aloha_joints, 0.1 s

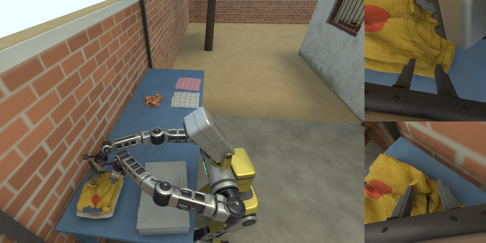R joints 92 11 -90 27 -69 52 -28, 742 -111 86, 55 44 -71, 60 -80 -2, 44. L joints 102 -13 -100 40 91 -73 42, 605 -98 88, 40 -8 -91, -21 -98 -1, 38. Torso joints 240. Base. Camera 298 552 1013, -10 -76 -65, -99 14 -1
[1.779, -0.234, -1.753, 0.690, 1.596, -1.270, 0.740, 0.34, 1.608, 0.192, -1.573, 0.465, -1.206, 0.902, -0.483, 0.40, 0.240, 0.000, 0.000, 0.000]

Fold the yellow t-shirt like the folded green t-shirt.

[1.730, -0.274, -1.762, 0.629, 1.571, -1.239, 0.725, 0.34, 1.587, 0.154, -1.564, 0.405, -1.199, 0.894, -0.516, 0.40, 0.240, 0.000, 0.000, 0.000]
